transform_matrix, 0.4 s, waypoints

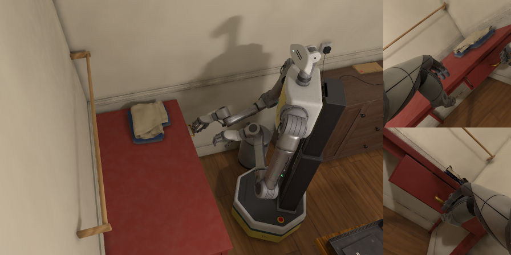R 614 -107 712, 48 28 -83, 72 42 55, 6, tips 17 39 134, 25 62 135, 6 62 135, -12 63 131. L 417 115 890, 41 9 -91, -89 -19 -42, 58, tips 13 -14 134, 25 -88 135, 7 -88 135, -11 -89 131. Base. Camera 327 1310 2328, 15 -66 -74, -97 -23 0
right matrix: -0.501 0.721 0.479 0.614 0.866 0.417 0.278 -0.107 0.001 0.554 -0.833 0.712; gripper: 0.006; thumb: 0.017 0.039 0.134; index: 0.025 0.062 0.135; middle: 0.006 0.062 0.135; ring: -0.012 0.063 0.131
left matrix: 0.206 -0.890 0.406 0.417 -0.978 -0.186 0.089 0.115 -0.004 -0.416 -0.909 0.890; gripper: 0.058; thumb: 0.013 -0.014 0.134; index: 0.025 -0.088 0.135; middle: 0.007 -0.088 0.135; ring: -0.011 -0.089 0.131
base: 0.000 0.000 0.000

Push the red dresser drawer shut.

right matrix: -0.501 0.720 0.480 0.621 0.865 0.414 0.282 -0.103 0.004 0.557 -0.831 0.711; gripper: 0.009; thumb: 0.017 0.040 0.135; middle: 0.007 0.066 0.137
left matrix: 0.206 -0.890 0.406 0.418 -0.979 -0.186 0.090 0.115 -0.005 -0.416 -0.909 0.890; gripper: 0.059; thumb: 0.013 -0.013 0.134; index: 0.025 -0.087 0.135; middle: 0.007 -0.089 0.135
